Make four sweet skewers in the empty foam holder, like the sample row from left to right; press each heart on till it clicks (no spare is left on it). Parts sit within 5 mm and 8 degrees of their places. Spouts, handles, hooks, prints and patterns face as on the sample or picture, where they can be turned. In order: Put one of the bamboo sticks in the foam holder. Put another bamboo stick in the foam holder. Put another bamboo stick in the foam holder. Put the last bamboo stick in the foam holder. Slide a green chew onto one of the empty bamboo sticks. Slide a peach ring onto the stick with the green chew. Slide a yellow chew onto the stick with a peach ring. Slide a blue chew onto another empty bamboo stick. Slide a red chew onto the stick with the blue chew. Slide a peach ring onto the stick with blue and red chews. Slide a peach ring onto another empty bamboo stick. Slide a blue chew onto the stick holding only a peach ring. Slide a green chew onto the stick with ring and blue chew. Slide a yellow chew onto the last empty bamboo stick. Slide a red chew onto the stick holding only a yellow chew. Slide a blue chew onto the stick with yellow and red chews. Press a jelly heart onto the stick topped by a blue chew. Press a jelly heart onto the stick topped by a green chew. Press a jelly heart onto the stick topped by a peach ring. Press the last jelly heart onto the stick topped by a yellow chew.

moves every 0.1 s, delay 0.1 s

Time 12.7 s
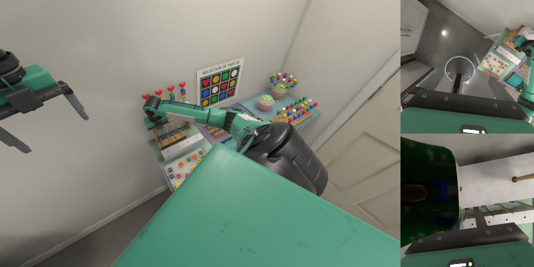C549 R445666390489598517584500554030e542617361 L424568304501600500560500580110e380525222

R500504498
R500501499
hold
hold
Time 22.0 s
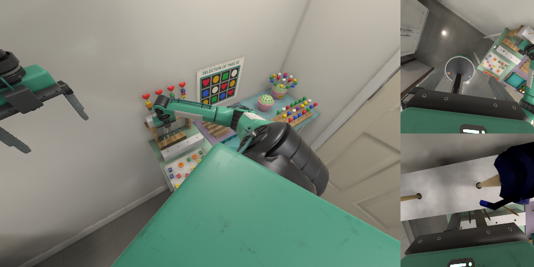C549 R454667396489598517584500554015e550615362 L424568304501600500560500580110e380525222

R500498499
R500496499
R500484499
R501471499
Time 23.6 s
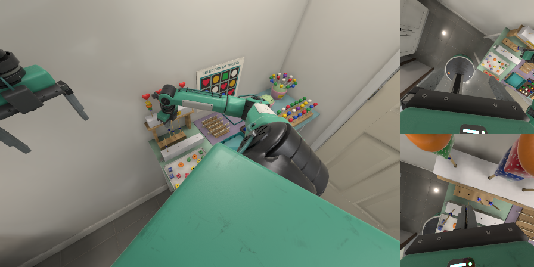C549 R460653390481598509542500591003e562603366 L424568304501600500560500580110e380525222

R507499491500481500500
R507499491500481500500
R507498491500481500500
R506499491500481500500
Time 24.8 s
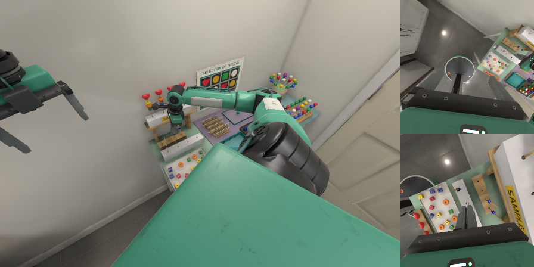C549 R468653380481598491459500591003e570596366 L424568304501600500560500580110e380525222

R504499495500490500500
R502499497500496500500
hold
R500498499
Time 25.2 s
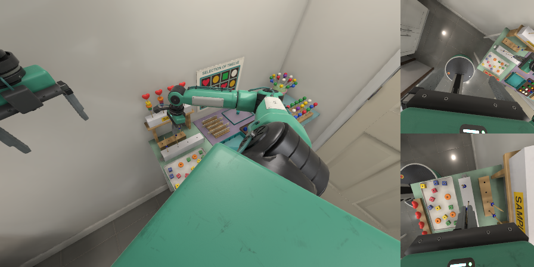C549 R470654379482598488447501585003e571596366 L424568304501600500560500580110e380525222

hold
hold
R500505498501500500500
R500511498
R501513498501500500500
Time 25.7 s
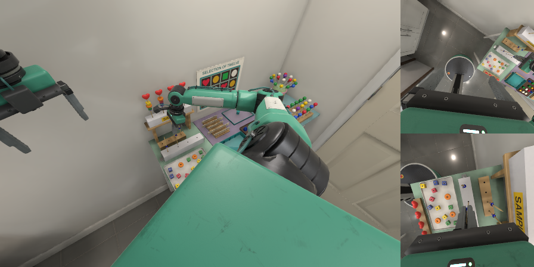C549 R470655379482598489447500585003e570597366 L424568304501600500560500580110e380525222

R501512498
R501516498
R500521499
R501523499
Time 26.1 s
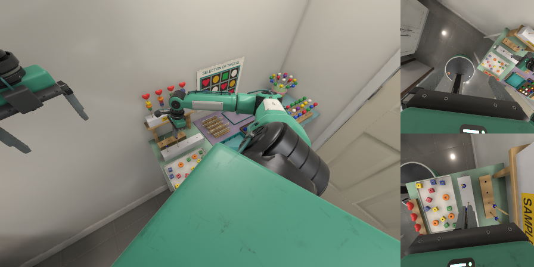C549 R470661379482598489447500585003e570599365 L424568304501600500560500580110e380525222

R501520499
R501512499
hold
hold
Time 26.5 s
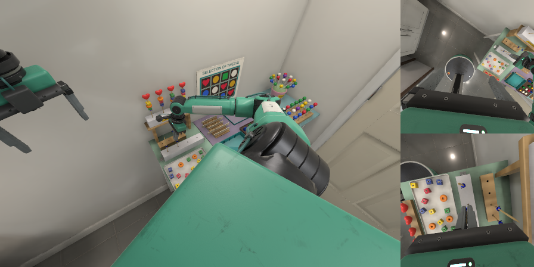C549 R470667379482598489447500585003e570601365 L423568304501600500560500580110e380525223

R501504498501500500527
hold
R501503499
hold
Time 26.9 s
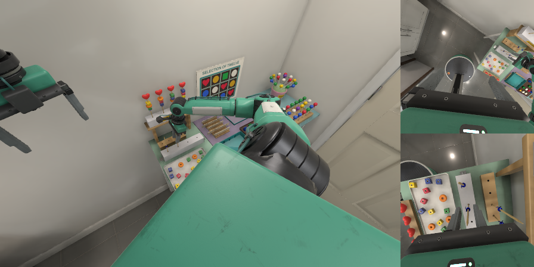C549 R470668379482598490447499585030e570601364 L424568304501600500560500580110e380525222

R498494498500504500500
R494490497500512500500
R492487497500517500500
R491487497500519500500
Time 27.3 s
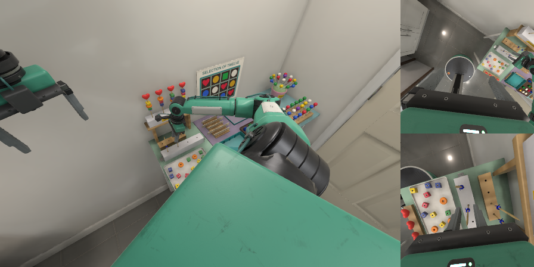C549 R468665378481598492460499592030e569601364 L424568304501600500560500580110e380525222

R491486499500520500500
R491486500500519500500
R492486502500519500500
R493486503500519500500
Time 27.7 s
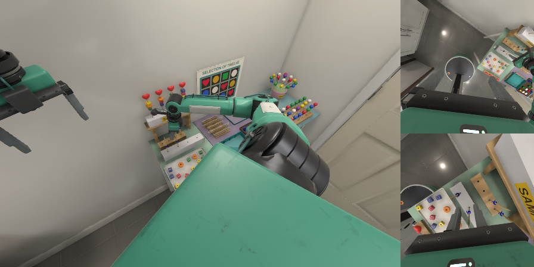C549 R464660379480598498488500599030e567602365 L424568304501600500560500580110e380525222

R494487505501519500500
R494488507501519500500
R495488509500519501500
R496489511500519500500
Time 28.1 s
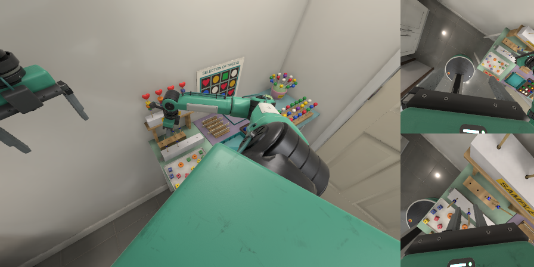C549 R462655382480598504516499599030e565603365 L424568304501600500560500580110e380525222

R498491512500519500500
R498492513500519500500
R500493514500519500500
R500494513500519500500
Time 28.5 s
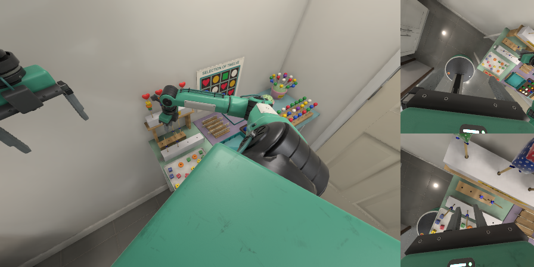C549 R461652389482598509543499590030e562604365 L424568304501600500560500580110e380525222

R501495514500519500500
R501495514501519500500e493500502
R502495514501519500500
R503496514500519500500
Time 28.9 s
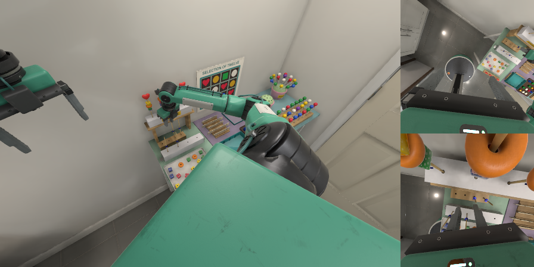C549 R461650395485598515567499575030e560604366 L424568304501600500560500580110e380525222

R503497514500519500500
R503498514500519500500
R502498510500514500500
R501498504
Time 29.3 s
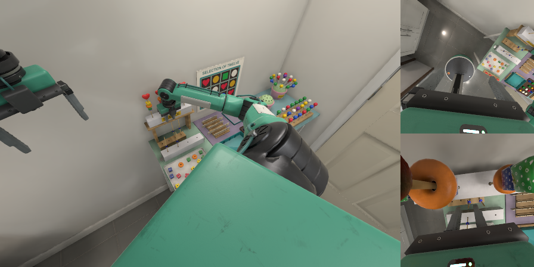C549 R462650401489598517583500555030e557606366 L424568304501600500560500580110e380525222

R501498500501502500500
hold
hold
hold
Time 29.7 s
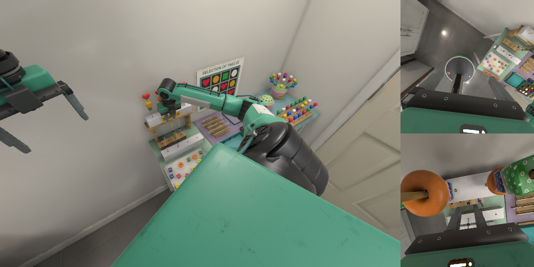C549 R462649401489598518584499554030e557606366 L424568304501600500560500580110e380525222

R502510500500499500500
R503522501
R502531501
R501532499500500501500
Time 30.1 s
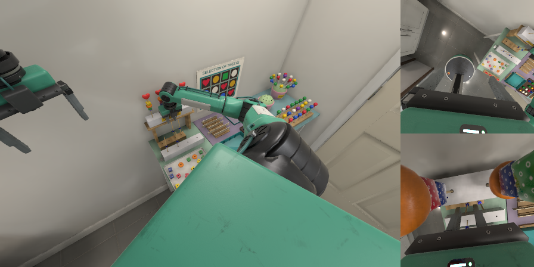C549 R463658402489598518584499554030e558608364 L424568304501600500560500580110e380525222

R501527498
R500518498500500500500
R500510499
R500505499
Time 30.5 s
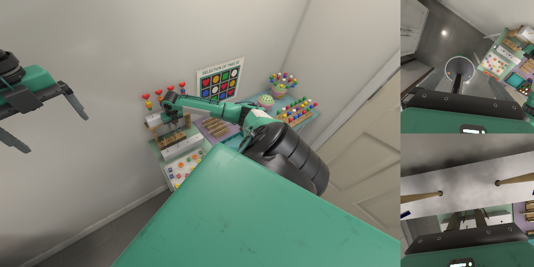C549 R463667402489598518584500554030e557611363 L424568304501600500560500580110e380525222

hold
hold
R500498498500500500470
hold
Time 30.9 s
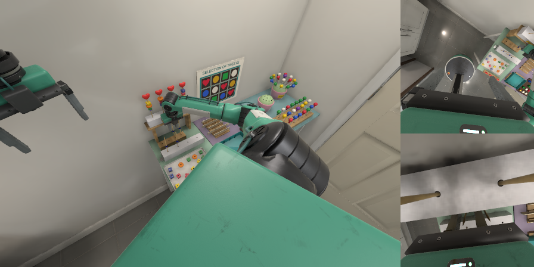C549 R463667402489598518584500554019e557611363 L424568304501600500560500580110e380525222

hold
hold
R501496499
R500485499
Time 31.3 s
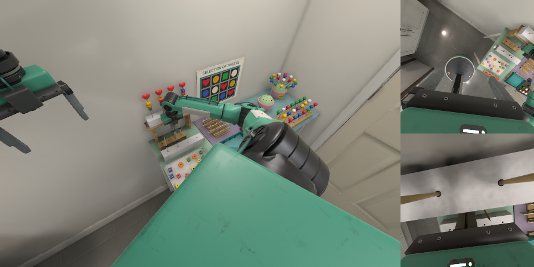C549 R463667402489598517584500554003e558611363 L424568304501600500560500580110e380525222

R500472498
R501466497
R502469497500499500500
R504480496500492500500
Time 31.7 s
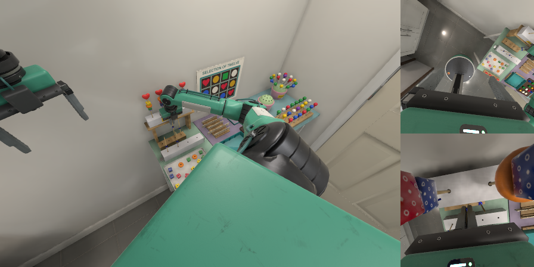C549 R463655402489598518584500555003e558607365 L424568304501600500560500580110e380525222

R506490494500485500500
R508497493500481500500
R509499493500481500500
R509499493500481500500
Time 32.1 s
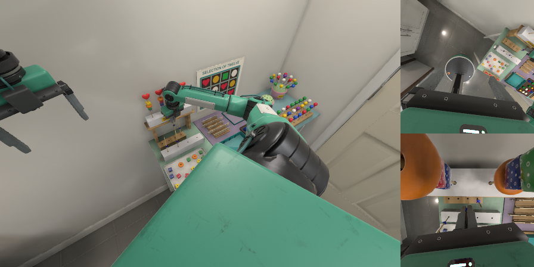C549 R466653399485598514568500574003e564604365 L424568304501600500560500580110e380525222

R509499493500481500500
R509499493500481500500
R509499493500481500500
R508499493500481500500
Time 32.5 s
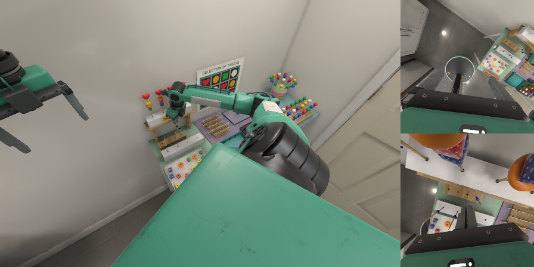C549 R470653397482598509544500590003e569600365 L424568304501600500560500580110e380525222

R508499493500481500500
R509499492500481500500
R510499492500481500500
R509498493500481500500
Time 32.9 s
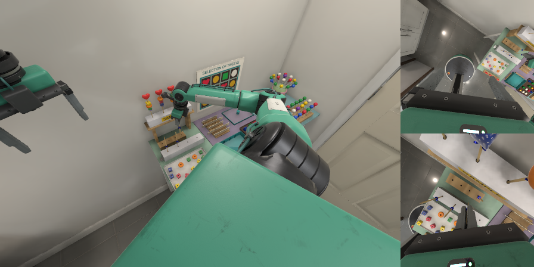C549 R474654394480598504518500598003e574596365 L424568304501600500560500580110e380525222

R509498493500481500500
R509499493500481500500
R509500492500481500500
R510499493500481500500
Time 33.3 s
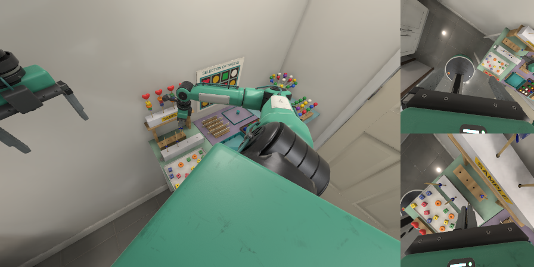C549 R477654392479598498490500599003e577593365 L423568304501600500560500580110e380525222

R510498493500481500500
R509499493500481500500
R510499493500481500500
R510499493500481500500
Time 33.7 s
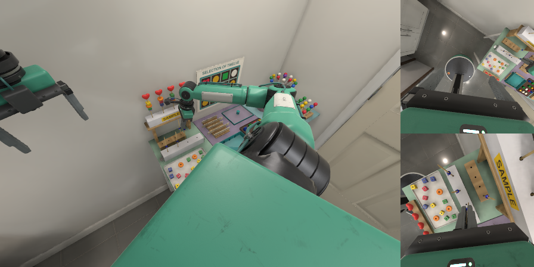C549 R481654390481598492462500593003e580589365 L423568304501600500560500580110e380525222

R509499493500483500500
R506499495500489500500
hold
hold
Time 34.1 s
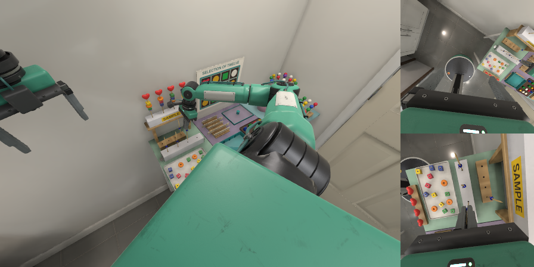C549 R484654388482598489447500585003e581588365 L423568304501600500560500580110e380525222

hold
R500505498
R500511497501500500500
R500512497
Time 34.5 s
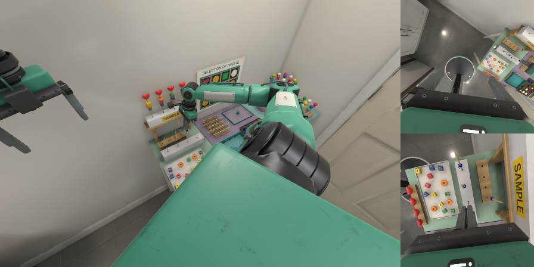C549 R483656388482598489447500585003e581589364 L423568304501600500560500580110e380525222

R501511498
R501516499
R501521499
R501522499
